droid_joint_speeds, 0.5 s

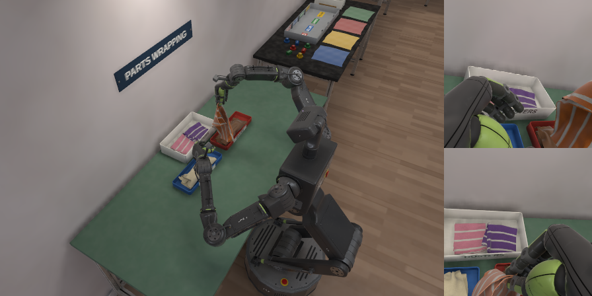R joints 136 19 -107 72 106 -85 82, 544 -75 376, -3 30 -95, 87 -46 -17, 0, tips 13 39 125, 22 51 126, 4 51 126, -13 46 122, -28 49 109. L joints 61 57 -48 116 81 -42 75, 501 99 239, 0 -90 -44, -100 0 0, 47, tips 15 -16 124, 21 -78 125, 4 -78 125, -12 -78 122, -28 -80 109. Torso joints 345. Base. Camera -171 995 1407, 38 -57 -73, -84 -54 -1

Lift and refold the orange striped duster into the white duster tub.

[0.00, 0.00, 0.00, 0.00, 0.00, 0.00, 0.00, 1.00, 0.000, 0.000, 0.000, 0.000, 0.000, 0.000, 0.000, 0.000, 0.000, 0.000, 0.000, 0.000, 0.000, 0.000, 0.000, 0.00, 0.00, 0.00, 0.00, 0.00, 0.00, 0.00, 0.51, 0.000, 0.000, 0.000, 0.000, 0.000, 0.000, 0.000, 0.000, 0.000, 0.000, 0.000, 0.000, 0.000, 0.000, 0.000, 0.000, 0.000, 0.000, 0.000]
